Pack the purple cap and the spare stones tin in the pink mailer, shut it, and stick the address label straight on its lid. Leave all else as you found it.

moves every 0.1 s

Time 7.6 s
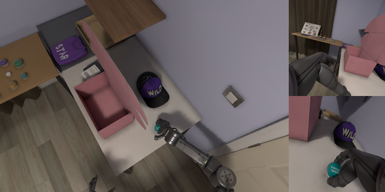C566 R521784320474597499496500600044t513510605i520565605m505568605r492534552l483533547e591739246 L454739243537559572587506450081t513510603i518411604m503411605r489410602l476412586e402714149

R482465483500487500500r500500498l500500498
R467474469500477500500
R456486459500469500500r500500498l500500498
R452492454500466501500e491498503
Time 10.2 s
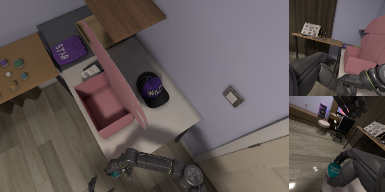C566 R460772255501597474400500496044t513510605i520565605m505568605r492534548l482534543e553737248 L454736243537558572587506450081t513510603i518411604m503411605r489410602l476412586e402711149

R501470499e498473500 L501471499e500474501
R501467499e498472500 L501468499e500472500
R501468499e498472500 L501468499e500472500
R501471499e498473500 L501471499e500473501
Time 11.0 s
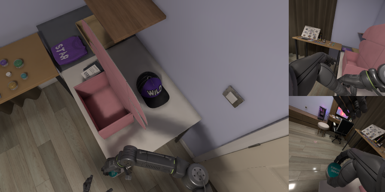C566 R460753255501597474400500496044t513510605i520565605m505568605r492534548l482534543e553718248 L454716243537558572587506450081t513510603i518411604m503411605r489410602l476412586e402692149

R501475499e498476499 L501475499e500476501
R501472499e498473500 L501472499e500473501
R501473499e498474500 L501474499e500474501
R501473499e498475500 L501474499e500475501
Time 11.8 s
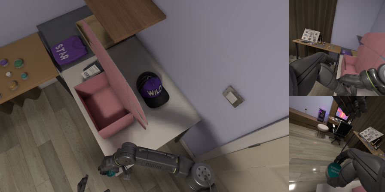C566 R460736255501597474400500496044t513510605i520565605m505568605r492534548l482534543e553701248 L454700243537558572587506450081t513510603i518411604m503411605r489410602l476412586e402675149

hold
hold
hold
hold
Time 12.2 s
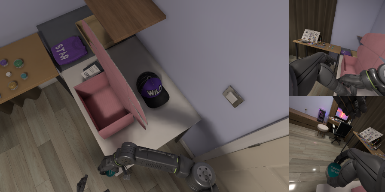C566 R460734255501597474400500496044t513510605i520565605m505568605r492534548l482534543e553699248 L454698243537558572587506450081t513510603i518411604m503411605r489410602l476412586e402673149

R501498499
hold
hold
B501503498
B502507494
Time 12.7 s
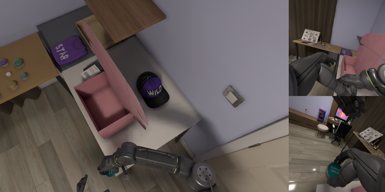C566 R460734255501597474400500496044t513510605i520565605m505568605r492534548l482534543e553698248 L454698243537558572587506450081t513510603i518411604m503411605r489410602l476412586e402673149

B504511491
B506515488
B508519484
B509524480
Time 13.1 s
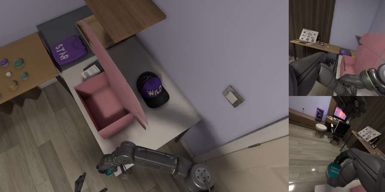C566 R458734257500597474400500500044t513510605i520565605m505568605r492534548l482534543e551698246 L451698245540558571585506447081t513510603i518411604m503411605r489410602l476412586e396673153

L500499499 B510528477
B512531474
B514534471
B516538468
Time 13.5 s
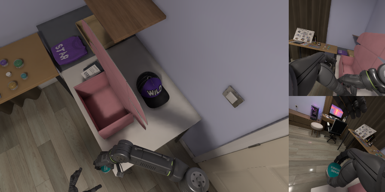C566 R453734260498597474400500508044t513510605i520565605m505568605r492534548l482534543e545698243 L446697249545558567581506441081t513510603i518411604m503411605r489410602l476412586e384673161

B517542465
B518546462
B519549459
B521552457
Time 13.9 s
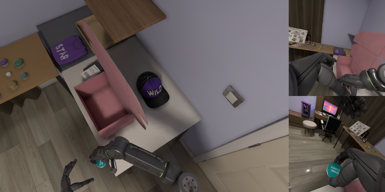C566 R447734267495597475402500519044t513510605i520565605m505568605r492534548l482534543e537698238 L439698256552558562573506432081t513510603i518411604m503411605r489410602l476412586e367673176

B522554455
B524557452
B525559450
B526561448
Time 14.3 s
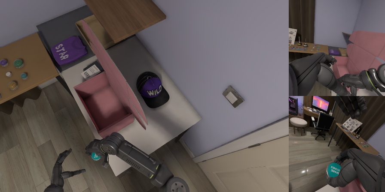C566 R441734275492597476405500532044t513510605i520565605m505568605r492534548l482534543e525698235 L431697266561558554563506423081t513510603i518411604m503411605r489410602l476412586e349673197

B526563447
B527565445
B528567444
B529568443
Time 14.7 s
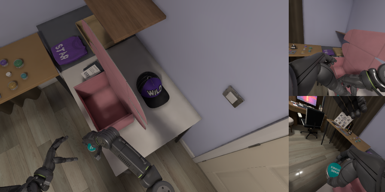C566 R435734286488597477412500547044t513510605i520565605m505568605r492534548l482534543e512698232 L423697278569558543550506413081t513510603i518411604m503411605r489410602l476412586e332673223

B529569442
B530570441
B530571440
B530571440
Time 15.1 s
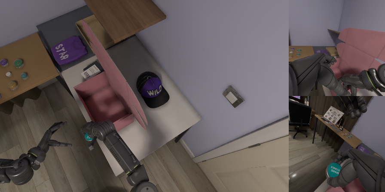C566 R430734298484597480421500562044t513510605i520565605m505568605r492534548l482534543e497698232 L417697293575558531534506406081t513510603i518411604m503411605r489410602l476412586e318673255

B530571440
B531571440
B530570440
B530570441
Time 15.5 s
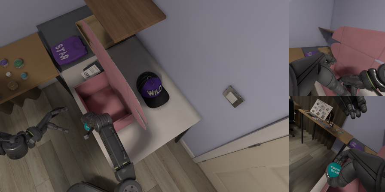C566 R428734312481597483434500575044t513510605i520565605m505568605r492534548l482534543e482698235 L415697309579558517517506402081t513510603i518411604m503411605r489410602l476412586e310673289

B529569442
B529568443
B528566444
B527565445
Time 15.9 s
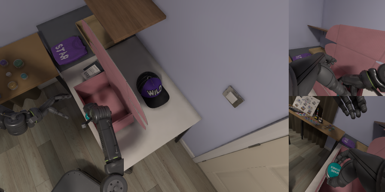C566 R428734325478597486448500585044t513510605i520565605m505568605r492534548l482534543e468698240 L414697324581558503500506400081t513510603i518411604m503411605r489410602l476412586e308673323

B526563446
B526561448
B525559451
B523557453
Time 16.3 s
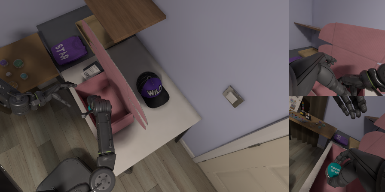C566 R431734335477597489460500592044t513510605i520565605m505568605r492534548l482534543e457698246 L417697336581558492486506401081t513510603i518411604m503411605r489410602l476412586e311673353

B522554454
B521551456
B520549460
B518546463
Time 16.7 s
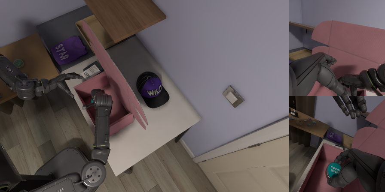C566 R434734346475597493474500596044t513510605i520565605m505568605r492534548l482534543e448698253 L420697349579558480471506404081t513510603i518411604m503411605r489410602l476412586e318673377

B517542465
B515538468
B514534471
B512531474
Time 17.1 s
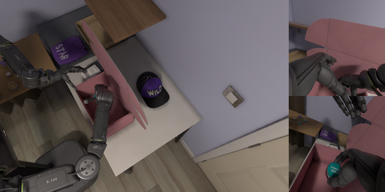C566 R437734353475597495483500599044t513510605i520565605m505568605r492534548l482534543e442698259 L424698357576558472462506408081t513510603i518411604m503411605r489410602l476412586e324673395

B510527477
B509523481
B507519484
B506515488
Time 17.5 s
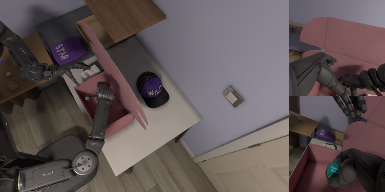C566 R439734357475597497489500599044t513510605i520565605m505568605r492534548l482534543e439698262 L426697362575558468457506410081t513510603i518411604m503411605r489410602l476412586e329673406

B504511491
B502507495
hold
hold
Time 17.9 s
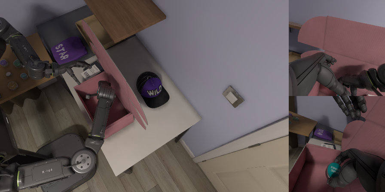C566 R440734358474597497491500600044t513510605i520565605m505568605r492534548l482534543e438698264 L427698363574558467455506411081t513510603i518411604m503411605r489410602l476412586e331673409

hold
hold
hold
hold
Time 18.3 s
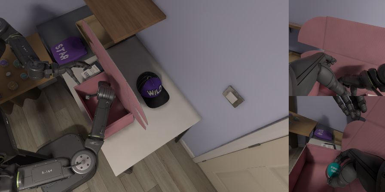C566 R440734357474597497491500600044t513510605i520565605m505568605r492534548l482534543e438698264 L427697363574558467455506411081t513510603i518411604m503411605r489410602l476412586e331673409

hold
hold
hold
hold
Li501500500r500509501l500502501
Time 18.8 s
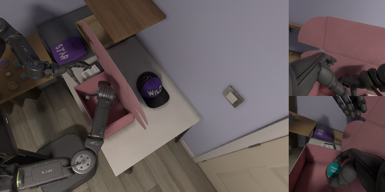C566 R440734357474597497491500600044t513510605i520565605m505568605r492534548l482534543e438698264 L427697363574558467455506411081t513510603i518411604m503411605r489410602l476412586e331673409

Lm501500500r500536496l502520506
Li502500500m502500500r502554473l505545497
Lr502545457l506552473
Lr502521461l504533460
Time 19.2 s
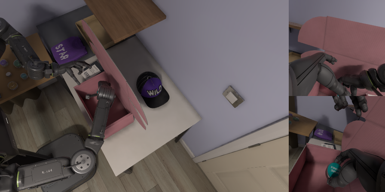C566 R440734358474597497491500600044t513510605i520565605m505568605r492534548l482534543e438698264 L427697363574558467455506411081t513510603i520411604m505411605r491466570l482465574e331673409

Ll502511468
Ll500500487
Li500501500r500499496l500500496
R497509499500498500500 L497502500504504501500t500494501i500509501m500506500
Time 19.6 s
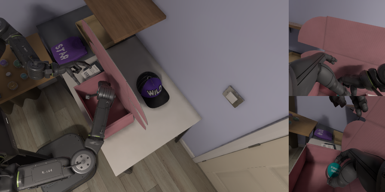C566 R440734358474597497491500600044t513510605i520565605m505568605r492534548l482534543e438698264 L427698363574559467455506411081t513510603i520412605m505411605r491466557l482468551e331673409

R493524499500495500500 L493506503510510502500t500489501i500514501m500512500
R490541499500492500500 L488510506516516504500t500488501i500514501m500512500
R489553499500490500500 L485514509521520505500t500488500i500512500m500512500
R490560499501490500500 L484516510524523505500t500488500i500511500m500512500
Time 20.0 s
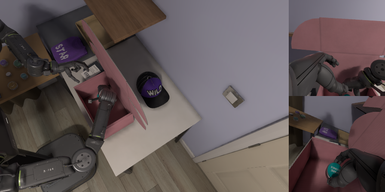C566 R438746357475597495483500598044t513510605i520565605m505568605r492534548l482534543e436705265 L424701365566567466441517421060t513498605i520428606m505424605r491466556l482468551e324673411

R492563499501489500500 L484518510525524505500t500487500i500510500m500512500
R495564499500491500500 L484519510525524505500t500487500m500512500e473498502
R497564500500493499500 L484520509525524505500i500505500m500505500e476496501
R498561500500496499500 L483521509525525505500t500497500i500504500m500505500e477494500
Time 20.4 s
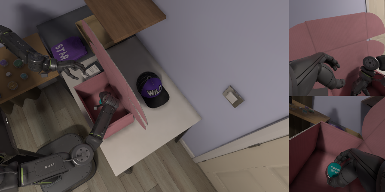C566 R436771358475596492471500596044t513510605i520565605m505568605r492534548l482534543e429715271 L417709369551581472419535454032t513483605i520438606m505437605r491466556l482468551e314673412

R499555499 L482521509525525504500t500501500i500501500m500501500
R499545498 L482521510525524504500t500494499i500505499m500505499r500500499l500499499
R499534498 L482521510525524503500t500498500i500501500m500501500r500501500
R499522498 L481522509525525503500t500495499i500503499m500503499r500500499
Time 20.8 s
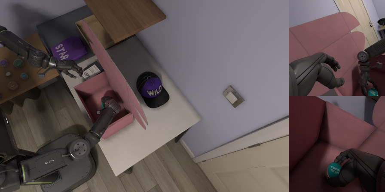C566 R435786358475596492470500595044t513510605i520565605m505568605r492534548l482534543e422721278 L412716373542589483409540486026t513480604i520442605m505441605r491466555l482467550e306672411

Rt502516498i498491499r500501499l500501499 L480523509525525503500t500501500i500499500m500499500r500500501e488496498
L480523509525525503500i500499500e487500499
L480524510525525502500e488503499
L479524510525525502500e488504499
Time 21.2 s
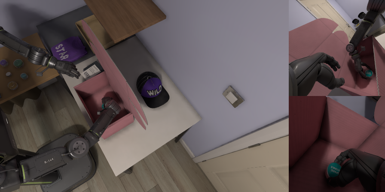C566 R435789358475597492470500595044t514510605i519565605m505568605r492535547l482535543e421722279 L404726378536593501411534530027t513480604i520441605m505440605r491466556l482467550e301672411

Rt500516498r499501500 L479524511526525501500e488504499
L478525511526526501500e487507499
L477526511525526501500e488513498
L477525510524526501500e486516498
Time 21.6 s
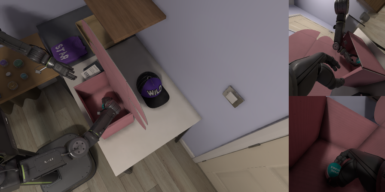C566 R435789358475597492470500595044t514510605i519565605m505567605r491536547l482535542e421721279 L396735383538591518425519564027t513480604i520441605m505440605r491466556l482467550e296674410

L477523510523525501500e485516498
L480520509520521500500e487514498
L483516508516517500500
L489511504511512500500
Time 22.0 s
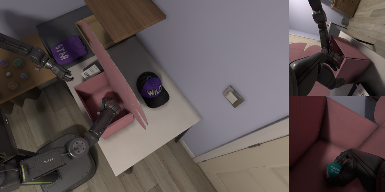C566 R435789358476597492470500595044t514510605i519565605m505567605r491536547l482535542e421721279 L390742387544585527443503582027t513480604i520441605m505440605r491466556l482467550e291680409

hold
L498501499
hold
Rt499516498m501493499
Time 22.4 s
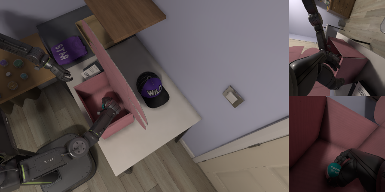C566 R435789358475597492470500595044t514510605i519565605m505567605r491536547l482535542e421721279 L389743388545585529447500585027t513480604i520441605m505440605r491466556l482467550e290680409

L500499499
hold
Rt500511499i500494499m500495499 Lt500504500i500496500m500496500
Rt500503500i500498500m500498500 Lt500510500i500490500m500491500
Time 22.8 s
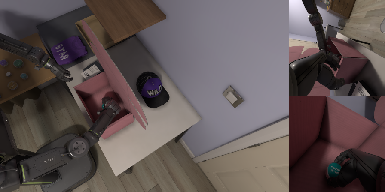C566 R435789358475597492470500595044t513510605i519565605m506568605r491536547l482535542e421721279 L389743388545585529446500584031t513482604i520439605m505438605r491466556l482467550e290680409

Rt500499500i500501500m499500500 Lt500510500i500490500m500491500
Rt500499500i500502500m500501500
Rt500498500i500502500m500502500
Rt500498500i500503500m500503500
Rt500495500i500506500m500505500r500500501l500500501
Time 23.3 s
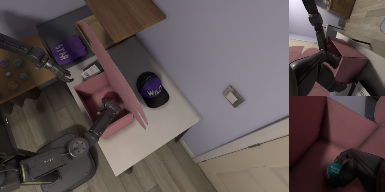C566 R436789358476597492470500595049t513507605i520568605m506570605r491536547l482535542e421721279 L389743388545585528446500584048t513491604i520430605m505430605r491466556l482467550e290680409

Rt500497500l500499503
Ri500504500r500498505l500498505
Rr500499503l500499503
Rr501498504
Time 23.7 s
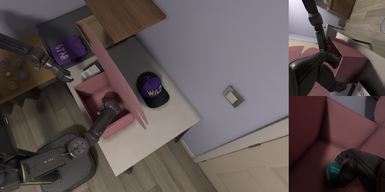C566 R435789358476597492470500595057t513504605i520573605m506574605r491534551l481533547e421721279 L389743388545585528446500584048t513491604i520430605m505430605r491466556l482467550e290680409

Rt500501500r500499503l501500501
R500496499r500499503
R500482498
R500465496500499499500r500500501l500500501e519488482
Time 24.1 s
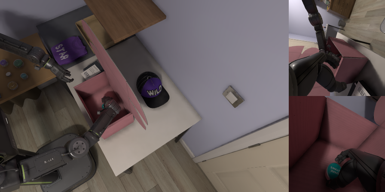C566 R436788358475597492470500595057t513505605i520574605m506574605r492533554l482533547e422721279 L389743388545585528446500584048t513491604i520430605m505430605r491466556l482467550e290680409

R501450489499497496500r500501501l500500501e527480471
R504444480498495493500l500500501e530474467
R508445470497492489500l500500501
R511448462496490487500r500500501l500500501
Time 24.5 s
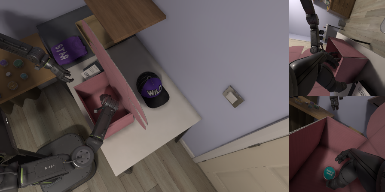C566 R437772354482598490466503594056t513505605i520574605m506574605r492534555l482533549e431713267 L389743388545585528446500584048t513491604i520430605m505430605r491466556l482467550e290680409

R513453456495489485500
R514456452494489484500 L502500498
R516462448494489484500l501500501 L514501494
R517467446494490485500e513467459 L528503490500500501500
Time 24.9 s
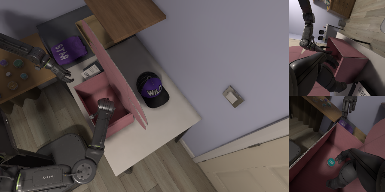C566 R443754337505598483456518588056t513505605i520574605m506574605r492534556l482533550e438704252 L390743387545585528446500584048t513491604i520430605m505430605r491466556l482467550e291680410

R519475446494491486500e510467460 L538506487
R519482449494492488500e507467463 L542509485
R516488456494493491500e503474469 L536509487
R511492466495495494500e501481478 L527508489
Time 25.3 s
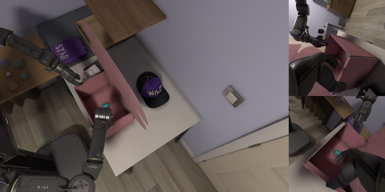C566 R449747319522595478451530582056t513505605i520574605m506574605r492534556l483533550e441693238 L404746383544585528447499585048t513491604i520430605m505430605r491466556l482467550e309678412

R506495480497497496500 L514504494
L505502497
hold
hold
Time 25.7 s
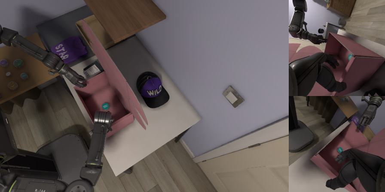C566 R451746314526594476450534580056t513505605i520574605m506574605r492534556l483533550e441690235 L408747382544585528446500584048t513491604i520430605m505430605r491466556l482467550e313678412

hold
hold
L499499498
R500500498
hold
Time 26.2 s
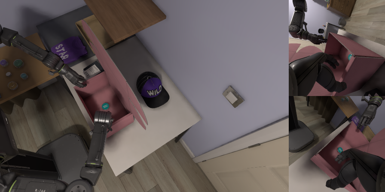C566 R451746314526594476450534579056t513505605i520574605m506574605r492534556l483533550e441690235 L408747382544585528446500584048t513491604i520430605m505430605r491466556l482467550e313678412

hold
hold
R498504500t500502500i500497500m499497500 L499504499500500499500t500495500i500504500m500503500
R498509500t500504500i500496500m499495500 L499510499t500494500i500505500m500505500
